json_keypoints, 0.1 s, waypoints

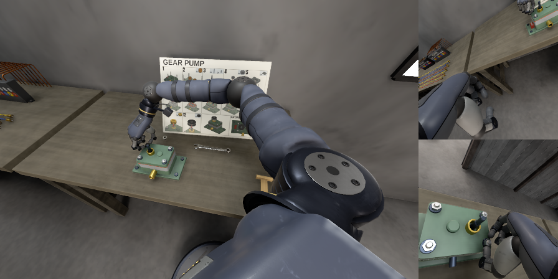R 571 -121 943, 0 0 -100, -11 99 0, 9, tips 17 30 107, 18 64 108, 7 44 74, -10 40 66, -21 39 59. L 401 399 1099, 0 0 -100, -87 50 0, 9, tips 18 -30 107, 18 -64 107, 7 -43 74, -10 -40 66, -22 -39 60. Base. Head -42 48. Camera 109 -53 1414, 50 -45 -74, -67 -74 0
{"right": {"points": [570.4, -120.6, 1063.2, 572.2, -134.9, 943.2, 569.0, -106.1, 943.2], "thumb": [17.3, 29.8, 106.9], "index": [17.7, 63.9, 108.4], "middle": [6.6, 43.8, 73.7], "ring": [-9.9, 40.3, 66.1], "little": [-21.5, 39.3, 59.3]}, "left": {"points": [401.0, 399.1, 1219.5, 388.4, 406.7, 1099.5, 413.2, 392.3, 1099.4], "thumb": [17.6, -30.2, 106.6], "index": [17.6, -64.5, 107.4], "middle": [6.7, -43.3, 74.5], "ring": [-10.1, -40.0, 66.1], "little": [-21.6, -39.2, 59.9]}, "base": [0.0, 0.0, 0.000], "head": [-0.732, 0.838]}

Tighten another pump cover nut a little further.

{"right": {"points": [571.2, -120.8, 1063.9, 572.5, -131.4, 943.9, 570.4, -110.3, 943.9], "thumb": [17.3, 34.7, 106.8], "index": [17.7, 58.1, 108.3], "middle": [6.6, 43.7, 73.6], "ring": [-10.0, 40.4, 65.4], "little": [-21.2, 39.4, 59.3]}, "left": {"points": [400.8, 398.7, 1218.7, 387.7, 406.5, 1098.8, 413.4, 391.6, 1098.7], "thumb": [17.5, -30.1, 106.6], "index": [17.4, -64.4, 107.3], "middle": [6.7, -43.3, 74.6], "ring": [-10.2, -40.1, 65.7], "little": [-21.4, -39.2, 59.9]}, "base": [0.0, 0.0, -0.001], "head": [-0.717, 0.842]}
